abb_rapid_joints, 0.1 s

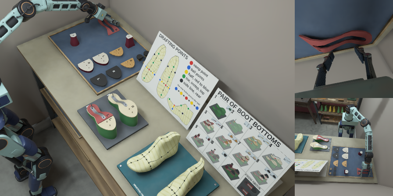R joints -30 81 -40 43 47 23 -6, 872 216 38, 68 6 -73, -8 100 0, 81. Torso joints 411. Base. Camera 8 -1260 1323, 39 50 -77, 79 -61 1
MoveAbsJ [-30.5,80.6,-39.5,42.8,47.3,23.3,-5.5], vmax, fine, tool0;
g_MoveTo 80.8;
Set_torso [411.0];
Set_base [0.0,0.0,0.0];

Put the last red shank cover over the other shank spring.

MoveAbsJ [-31.0,79.6,-37.9,45.8,47.6,21.3,-7.4], vmax, fine, tool0;
